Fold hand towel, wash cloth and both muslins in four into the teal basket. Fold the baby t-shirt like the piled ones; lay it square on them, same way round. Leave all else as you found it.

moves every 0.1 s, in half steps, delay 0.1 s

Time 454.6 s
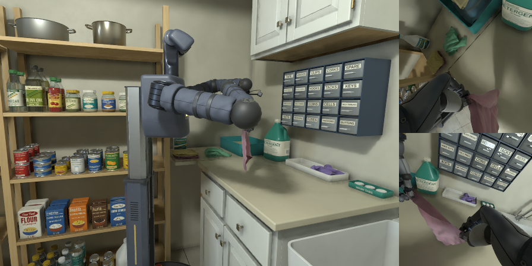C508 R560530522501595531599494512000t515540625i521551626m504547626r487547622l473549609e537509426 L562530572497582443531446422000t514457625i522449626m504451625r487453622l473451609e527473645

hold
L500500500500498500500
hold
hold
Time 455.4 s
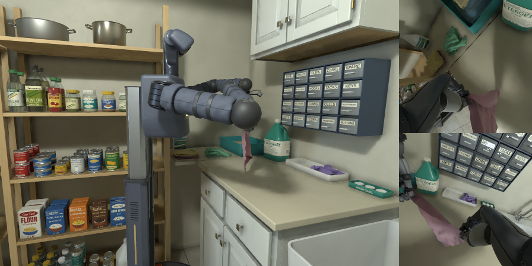C508 R560530522501595531599494512000t515540625i521551626m504548626r487547622l473549609e537509426 L562530572498582443532446422000t514457625i522449626m504451625r487453622l473451609e527473645

hold
R516500500 L516498498500504498500
R534498498 L532498498500508496500
R546498496 L544498499501508494500
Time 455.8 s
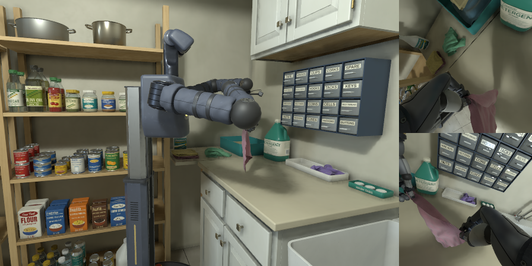C508 R562530522501595531599494512000t515540625i521551626m504547626r487547622l473549609e537509426 L564529572498582443529446421000t514457625i522449626m504451625r487453622l473451609e528473644

R550498498 L550498498501508492500
R552498498 L554498497499510492500
R554498497500498500500 L556496497499510492500
R556498497e502490502 L556496499499510492500
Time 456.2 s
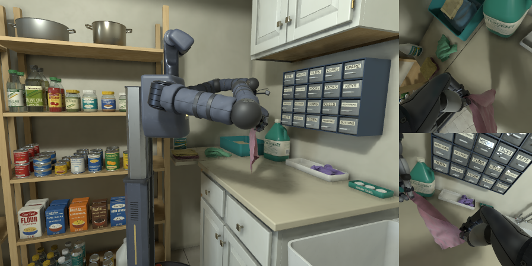C508 R573529522501595531599495513000t515540625i521551626m504548626r487547622l473549609e538509426 L575529571498582443521444420000t514457625i522449626m504451625r487453622l473451609e532472641

R556496497 L554498497501510492500
R554496497 L554498497501510492500
R550498498 L550498498499510492500
R546498498 L546498498499508492500
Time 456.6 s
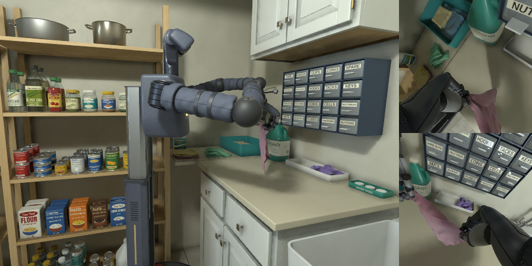C508 R585529521501595531599495513000t515540625i521551626m504548626r487547622l473549609e539507427 L587529571498582443512444418000t514457625i522449626m504450625r487453622l473451609e536472636

R536500500 L536498500499508494500e510494485
R514508500 L516508500
R494518499 L496520500
R484526500 L482528500500500498500
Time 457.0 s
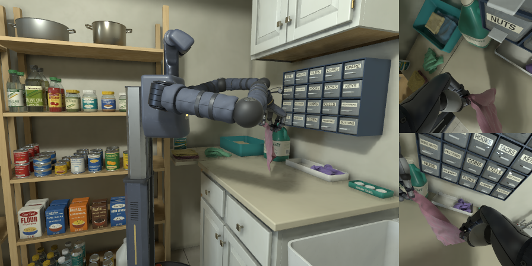C508 R591530521501595531599495513000t515540625i521551626m504548626r487547622l473549609e540508429 L593530571497582443506443418000t514457625i522449626m504450625r487453622l473451609e539471634

R480530500 L480528500
R478532501 L478530501
R478532501 L478532501
R476534501498500498500 L476534501502500498500
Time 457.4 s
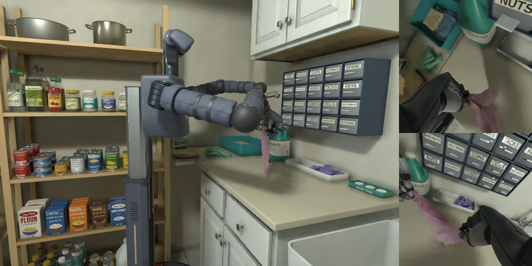C508 R587536521501595531599494513000t515540625i521551626m504548626r487547622l473549609e538512428 L589536571498582443505443418000t514457625i522449626m504450625r487453622l473451609e538474636

R472534499e491512491 L472532501501502496500
R470532500498500498500 L470532502501502496500
R470532502500500496500 L470532502501502496500
R468534502500500496500 L468534502501502496500
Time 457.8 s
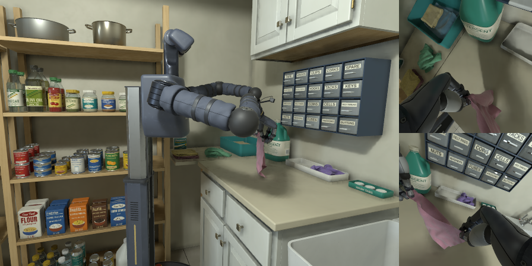C508 R581544521503595530599493513000t515540625i521551626m504548626r487547622l473549609e536515426 L583544571500583444503444417000t514457625i522449626m504450625r487453622l473451609e536477639

R468534500 L468532500501504496500
R468532500498500498500 L468532500501504496500
R466530502498500496500 L466532502501502496500
R466530502498500496500 L466530502501502494500
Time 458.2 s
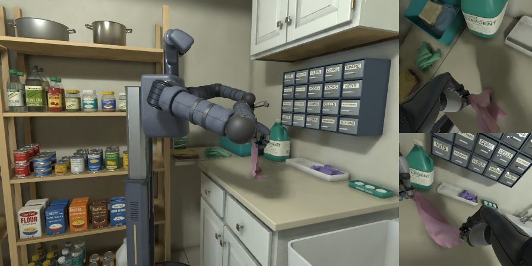C508 R574551521505596529599491513000t515540625i521551626m504547626r487547622l473549609e533520425 L576551571501583444499444417000t514457625i522449626m504450625r487453622l473451609e533480642

R466528502 L466528502501502494500e487506512
R466526500500500498500 L466526500501502496500e489506511
R466526500500500496500 L468524500501502496500e491506509
R468522500 L468522500500502496500
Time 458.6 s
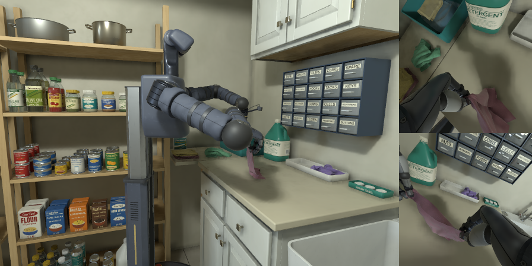C508 R567557522507596528598489513000t515540625i521551626m504547626r487547622l473549609e531525424 L569557572504583445496445416000t514457625i522449626m504450625r487453622l473451609e531482644

R468522502498500498500e494512501 L468520502500502496500
R472518501498500498500e496510502 L470518504502502498500
R474516503e496512502 L476516501502502498500
R484510500 L486510500
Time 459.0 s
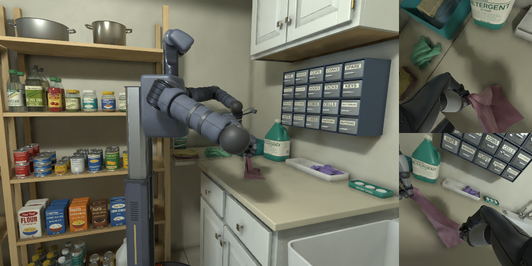C508 R560561522509596527598487513000t515540625i521551626m504547626r487547622l473549609e529528424 L562561572505584445493446416000t513457625i522449626m504450625r487453622l473451609e529484646

hold
hold
hold
hold
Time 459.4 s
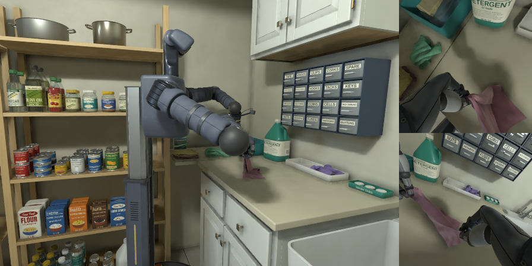C508 R559562522509596527598487513000t515540625i521551626m504547626r487547622l473549609e529529424 L561562572505584446493446416000t513457625i522449626m504450625r487453622l473451609e528484647

hold
R500500500500500498500
Lt503488496i499506498m500500499r500497500l499497500
Lt502503499i499493501m500490501r499486502l498488501
Lt502518500i499481501m500483501r498474502l499477501
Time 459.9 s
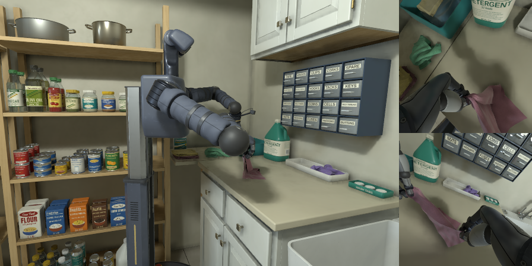C508 R559562522510596527598486513000t515540625i521551626m504547626r487547622l473549609e529529425 L561562572505584446493446416000t513457625i522449626m504450625r487452622l472449609e528484647

Lt502521500i499478500m500480501r500481500l500481500
Lt501520500i500483499m500485500r502491498
Lt500510499i500491498r501494498l501493499
Lt500504500
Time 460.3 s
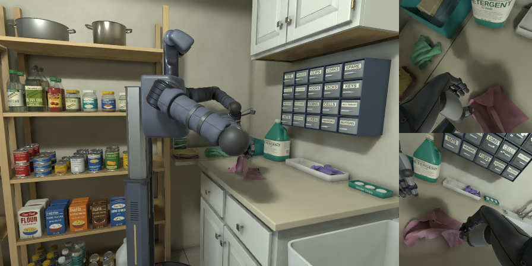C508 R559562522510596527598486513000t515540625i521551626m504547626r487547622l473549609e529529425 L561562572505584446493446416035t515479625i521428626m504428626r488431622l472428610e528484647

Lr500496500
hold
Lt500499500
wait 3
R508488501498500502500 L504496503501508494500
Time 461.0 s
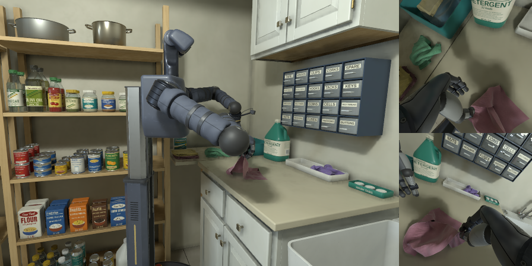C508 R559562522510596527598486513000t515540625i521551626m504547626r487547622l473549609e529529425 L561562572505584446493446416039t515480624i521426625m504427626r488426622l472424609e528484647

R514478500499500504500 L509492507502514488500
R518470502497500504500 L511488509504516483500
R518468502497500504500 L513486510504518483500
R520468501497500504500 L515486508504520481500
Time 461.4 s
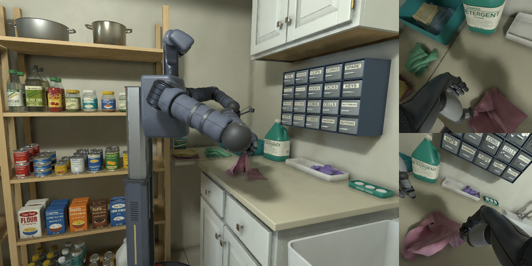C508 R562557522507596525598489514000t515540625i521551626m504547626r487547622l473549609e531527426 L563560574508584447479449416038t515480624i521426625m504427626r488426622l472424609e526485648

R524466501497500504500 L515488508504520481500
R524464501497500506500 L517488508503522479500
R526464501497500506500e517466508 L517488508503522479500e474518515
R526464501497500506500 L517490508505522479500
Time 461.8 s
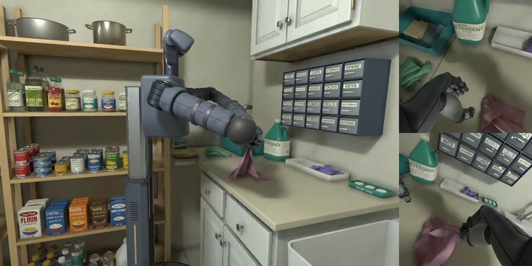C508 R567550522503597523599494514000t515540625i521551626m504547626r487547622l473549609e535521428 L567557575511584447459456420038t515480624i521426625m504426626r488426622l472424609e522485651

R528462501497500504500 L517492508505522477500
R528462501497500504500 L519494506503524477500
R528462501497502504500 L517498506503526477500
R530462500 L519500506503526477500
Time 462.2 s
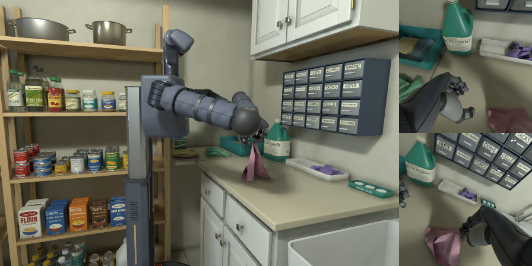C508 R573542522499598521599498514000t515541625i521551626m504547626r487547622l473549609e538515430 L571556577516584448439467428038t515480624i521426625m504426626r488426622l472424609e517489654

R530462500496500500500 L519500504501526478500
R530462498 L520500501499526478500
R530462498498500500500 L520500500499526478500
R530464498498500500500 L520500496500526480500
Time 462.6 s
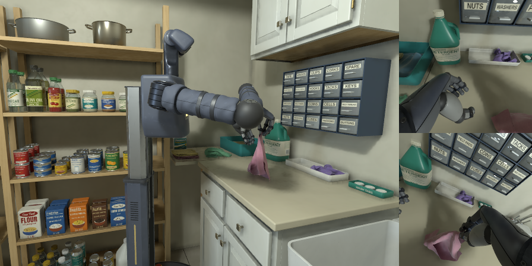C508 R580534522498598518599500513000t515541625i521551626m504547626r487547622l473549609e541509433 L576556577519581445421479442038t515480624i521426625m504426626r488426622l472424609e510492657

R530464500496500499500 L519500494500524480500
R528468499e510468513 L521500491500524480500
R528468499498500498500 L521500491500524480500
R528470499 L519500490500522480500
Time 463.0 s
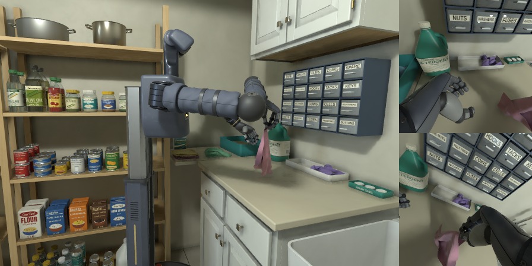C508 R586527522498599516599500513000t515541625i521551626m504547626r487547622l473549609e543503435 L580556576520579441410492458038t515480624i521426625m504426626r488426622l472424609e507494659

R528470499498500500500 L519500490500522482500
R526472497 L519500488500522484500
R524474499498500498500 L517500488500520484500
R522476499498500498500 L515500488500518484500
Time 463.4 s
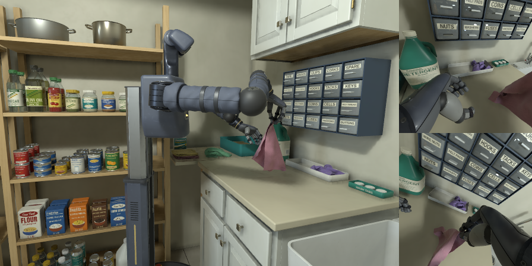C508 R592520522498599515599500513000t515541625i521551626m504547626r487547622l473549609e545499437 L584556573520576438404504474038t515480624i521426625m504426626r488426622l472424609e507495659

R520480498 L513500490500516486500
R512488499498500500500 L509500495
hold
L500498500
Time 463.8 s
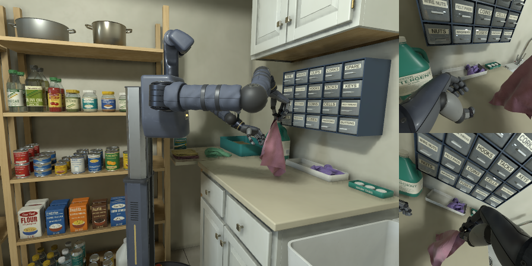C508 R595517522498599513599500514000t515541625i521551626m504547626r487547622l473549609e545496439 L587556571520575436402512483038t515480624i521426625m504426626r488426622l472424609e508496658

Le504494501
hold
hold
hold
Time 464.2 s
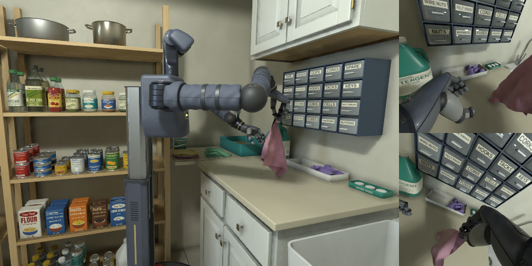C508 R595517522499599513599500514000t515541625i521551626m504547626r487547622l473549609e545496439 L587556571521575437402512482038t515480624i521426625m504426626r488426622l472424609e509495658

hold
hold
hold
hold
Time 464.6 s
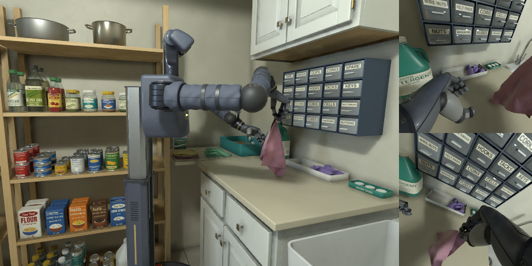C508 R595517522499599513599500514000t515541625i521551626m504547626r487547622l473549609e545496439 L587556572521575437402512482038t515480624i521426625m504426626r488426622l472424609e509495658

hold
hold
hold
hold
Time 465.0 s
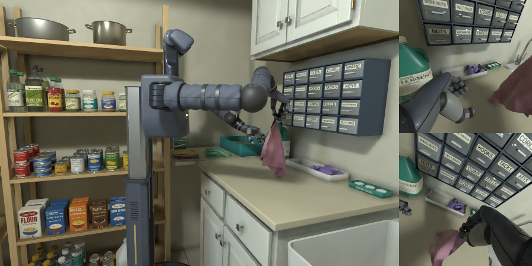C508 R595517521499599513599500513000t515541625i521551626m504547626r487547622l473549609e545496439 L587556572521575437402512482038t515480624i521426625m504426626r488426622l472424609e509495658

hold
hold
hold
R498500500500508500500 L498500496498498500500t500499500m500501500r500501500l500501500
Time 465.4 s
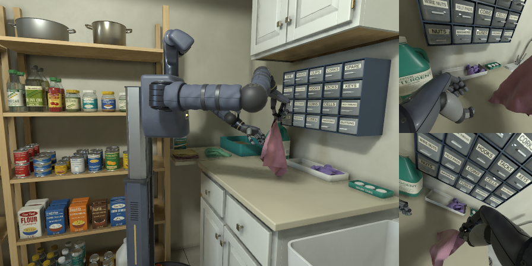C508 R595517521499599513599500513000t515541625i521551626m504547626r487547622l473549609e545496439 L587556572521575437402512482038t515480624i521426625m504426626r488426622l472424609e509495658

R498500500502518498500 L497498492496494499500i500501501
R498500500502522498500 L497498492496490499500
R498498500502524498500 L495498491496490500500i500501500
R498498500502526498500 L495496489496490500500
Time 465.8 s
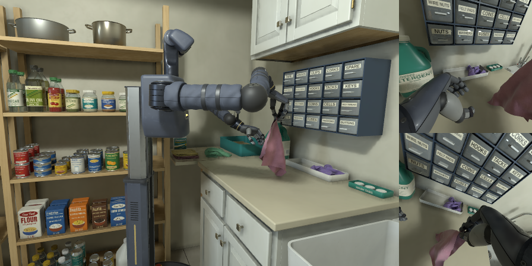C508 R595517522501599514600499501000t515541625i521551626m504547626r487547622l473549609e546496441 L586555570524573436403512477037t515479625i521427626m504427626r488427622l472425609e509496658

R498500500502528500500 L495498491496488499500
R498502502502528500500 L495498489496488499500
R498500502502528498500 L495498489496488500500
R498500500500530498500e507488521 L495496489496488500500
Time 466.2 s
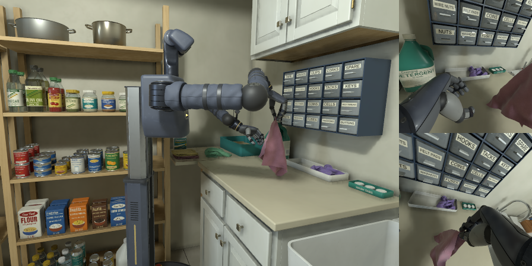C508 R595517522505599515598498480000t515541625i521551626m504547625r487547622l473549609e547495444 L586555568530571436406511468037t515479625i521427625m504427626r488427622l472425609e511497657

R498500500502532498500e507476523 L495496489494488499500
R498500500502532498500e505468522 L495496489494486499500
R498500502502532498500e502462518 L494498487494486499500
R498500502502534498500e503464526 L494498487496486500500
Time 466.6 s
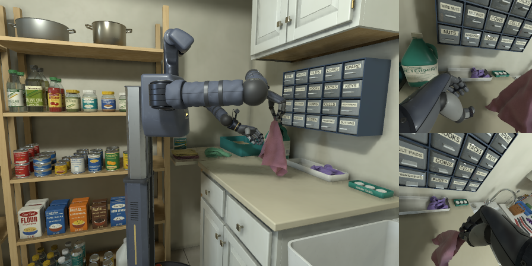C508 R595517522511598515591496458000t516540625i521551626m504547625r487547622l473549609e548491449 L585554565537568436409510459037t515479625i521427625m504427626r488427622l472425609e515497655

R498498502502534498500e503466528 L494496487496486500500
R498500502502534500500e501464526 L494498487494486499500
R498500500502534500500e499464528 L494498487494486499500
R498498500502534498500e500468530 L494496487494486499500
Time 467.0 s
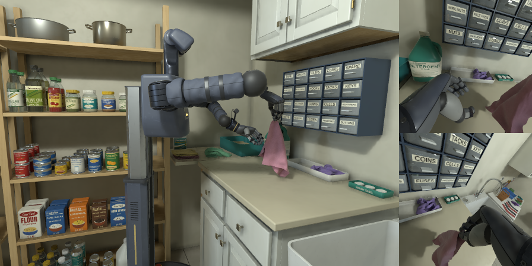C508 R595517522516598513577496436000t516540625i521551626m504547625r487547622l473549609e549483454 L584553563544565438414509449037t515479625i521427625m504427626r488427622l472425609e520499653

R498500502502534498500e498468531 L492496487494486499500
R498500502502534498500e498470534 L494496487496486499500
R498500502502534498500e496472533 L494498487496486500500e524524479
R498498502504534498500e496470533 L494496485494486501500e522528481
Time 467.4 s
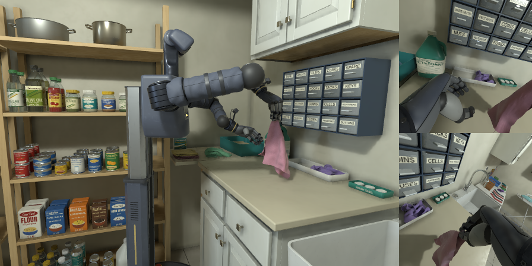C508 R595517523520597510558496418000t516540625i521551626m504546625r487547622l473549609e548477461 L583552560551562441420507440037t515479625i521427625m504427626r488427622l472425609e526502649

R498500500502534498500e494474533 L492498487494486501500e520526481
R498500502502532498500e494478533 L494496487494486499500e522524479
R498500502502532498500 L494498487496488499500e521526475
R498500502502530498500 L495498489496488499500e517526478
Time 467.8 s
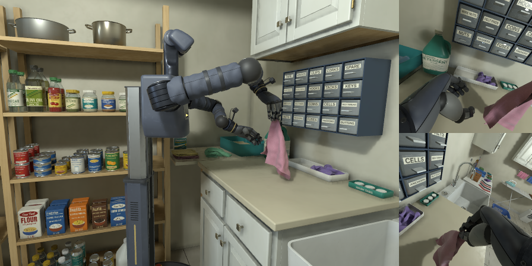C508 R594517523524597506536497407000t516540625i521551626m504546625r487547622l473549609e547471468 L582552557557560443427504432037t515479625i521427625m504427626r488427622l472425609e530507645

R498500502502530500500e499498528 L497498488496488499500e519526477
R500500502502528498500e495488527 L497496488494488501500e517526478
R500498500502528498500e493484527 L495496489494488501500e515526478
R498498502502526498500e493484525 L495498491496488499500e513528478
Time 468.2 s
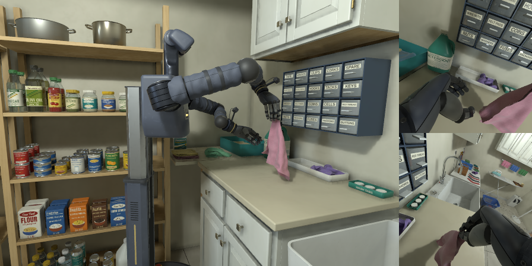C508 R595517523527596502514498401000t516540625i521552626m504546625r487547622l473549609e547470474 L581551555562558447434502425037t515479625i521427625m504427626r488427622l472425609e534513640

R498500502502524498500e493486525 L495498491498490498500e511528478
R498500502502522500500e493488523 L497498490496492500500e508526481
R500500500502520500500 L497498490496492500500e508522483
R500500500502512500500e496494513 Le504514487
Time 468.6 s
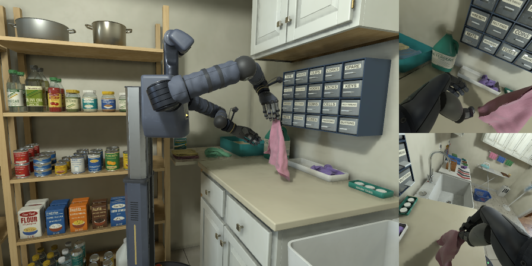C508 R594517524527596499496500400000t516540625i521552626m504546625r487547622l473549609e545467480 L580551553566556450439500420037t515479625i521427625m504427626r488427622l472425609e536519636

hold
hold
hold
hold
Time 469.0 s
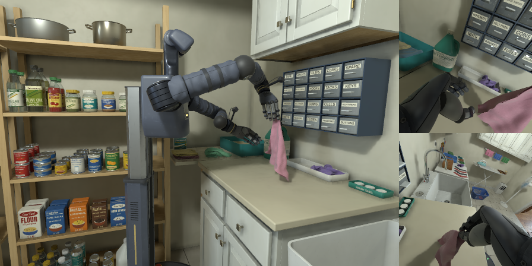C508 R594517524527596498493500400000t516540625i521552626m504546625r487547622l473549609e545466481 L580551553567556451441499420037t515479625i521427625m504427626r488427622l472425609e537520634

hold
hold
hold
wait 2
L498500498503498496500
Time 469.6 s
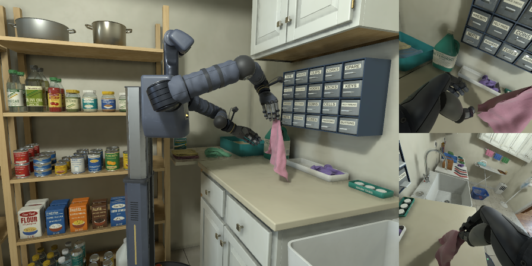C508 R594517524527596498493500400000t516540625i521552626m504546625r487547622l473549609e545466481 L580551553567556450441500420037t515479625i521427625m504427626r488427622l472425609e537520634

L498502496507498493500e502518488
L495504495509498491500
L495502493509498491500e500528484
L495502493509498491500e500530482
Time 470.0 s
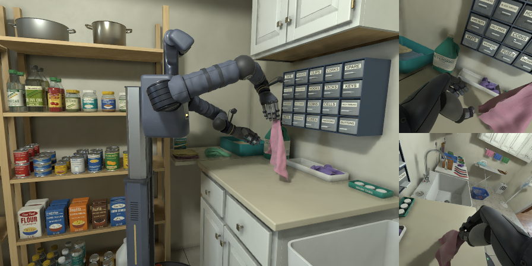C508 R594517524527596498493500400000t516540625i521552626m504546625r487547622l473549609e545466481 L580551552570555454442507419037t515479625i521427625m504427626r488427622l472425609e538523632

L497506492511498489500e502528482
L497506492511498489500e501526480
R500498500 L499506490511498489500e501524480
L499506490511496489500e501524478
